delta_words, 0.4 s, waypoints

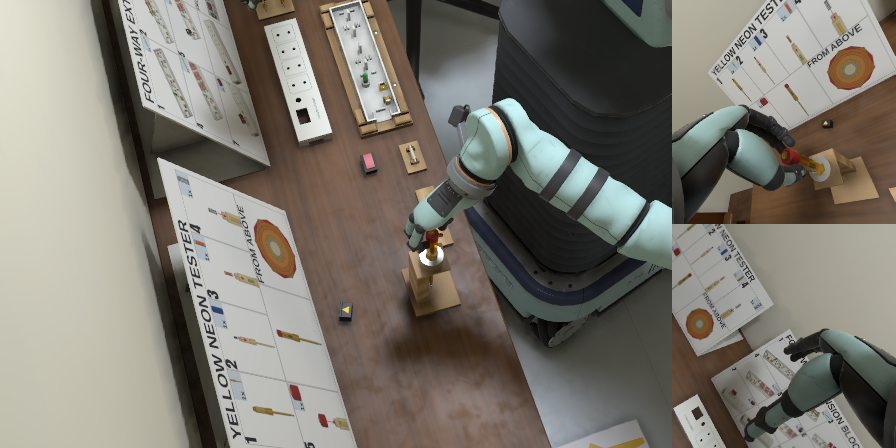R -156 1213 946, 0 100 0, -83 0 -56, 81, tips 13 -10 103, 18 89 104, 3 90 105. L 39 1385 650, 0 100 1, 79 -1 61, 22, tips 13 -22 104, 20 -57 105, 5 -57 106. Base. Camera 2380, -6 90 43, 100 7 0

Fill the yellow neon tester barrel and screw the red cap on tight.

R left 1 away 1 tipaway 0 L left 1 up 1 tipnear 1 ccw 30 close 1t500499500i501501500m500500500 B500499500
